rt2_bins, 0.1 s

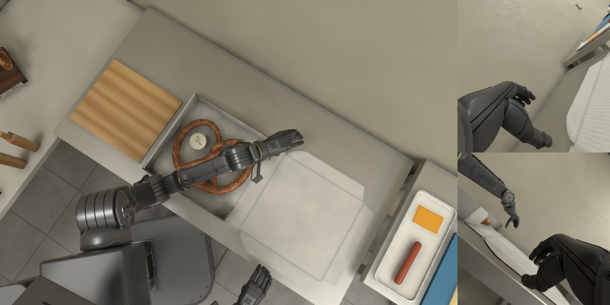R 403 -22 35, 49 55 -67, 45 50 74, 28, tips 13 19 104, 18 59 105, 3 59 105, -10 60 102, -23 62 92. L 576 350 87, 54 14 -83, -81 -17 -56, 67, tips 12 1 105, 18 -80 106, 3 -79 105, -11 -79 102, -24 -80 90. Base. Camera 335 149 1153, 4 20 -98, 99 -17 0

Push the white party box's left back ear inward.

0 128 128 128 128 128 128 166 128 128 128 128 128 128 128 128 128 128 128 128 128 128 128 123 128 124 128 128 128 41 128 128 128 128 128 128 128 128 128 128 128 128 128 128 128 128 128 128
